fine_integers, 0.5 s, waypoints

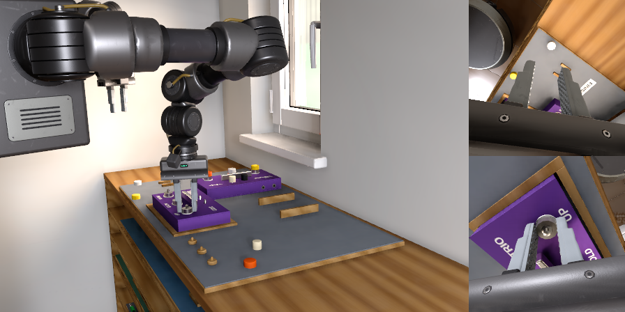R 380 -110 63, 0 0 -100, -82 57 0, 24. L 450 375 262, 0 0 -100, 99 14 0, 30. Base. Camera -218 -1070 420, 60 77 -21, 78 -62 -4
38020,-10993,6268,-14553,27824,2,2435,45027,37483,26248,-20565,-23717,19,2984,0,0,0

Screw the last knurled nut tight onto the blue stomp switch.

37964,-10990,6366,-27324,15494,25,2924,45022,37466,26289,-20567,-23718,11,2984,-8,0,-4
